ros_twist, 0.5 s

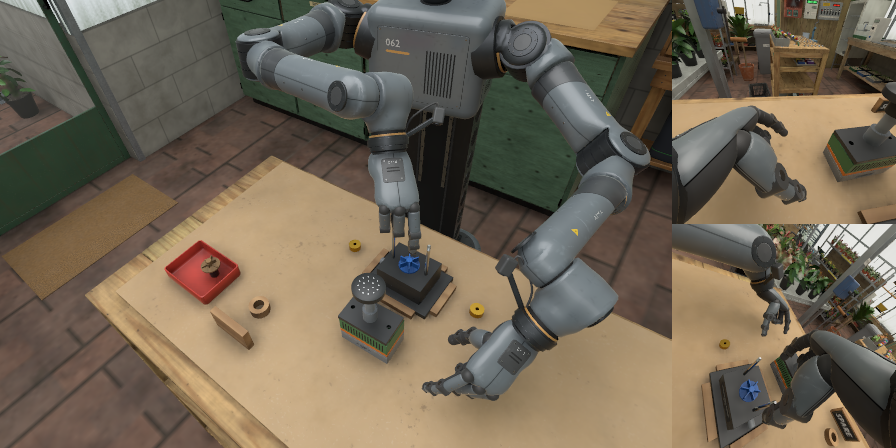R 563 142 1033, 0 0 -100, 85 52 0, 50, tips 17 1 123, 28 92 125, 6 44 75, -13 41 67. L 715 284 930, -6 -61 -79, -100 0 7, 51, tips 17 0 124, 28 -92 125, 6 -44 75, -13 -41 66. Base. Camera 1035 326 1575, -58 -39 -72, -48 87 -8

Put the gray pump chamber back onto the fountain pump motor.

right_twist: {linear: {x: 0.081, y: -0.149, z: 0.003}, angular: {x: 0.06, y: 0.00, z: -0.65}}
right_gripper: {position: 0.051}
right_thumb: {thumb_x: 0.000, thumb_y: 0.000, thumb_z: 0.000}
right_index: {index_x: 0.000, index_y: 0.000, index_z: 0.000}
right_middle: {middle_x: 0.000, middle_y: 0.000, middle_z: 0.000}
right_ring: {ring_x: 0.000, ring_y: 0.000, ring_z: 0.000}
left_twist: {linear: {x: 0.000, y: 0.000, z: 0.000}, angular: {x: 0.00, y: 0.00, z: 0.00}}
left_gripper: {position: 0.052}
left_thumb: {thumb_x: 0.000, thumb_y: 0.000, thumb_z: 0.000}
left_index: {index_x: 0.000, index_y: 0.000, index_z: 0.000}
left_middle: {middle_x: 0.000, middle_y: 0.000, middle_z: 0.000}
left_ring: {ring_x: 0.000, ring_y: 0.000, ring_z: 0.000}
cmd_vel: {linear: {x: 0.000, y: 0.000}, angular: {z: 0.000}}
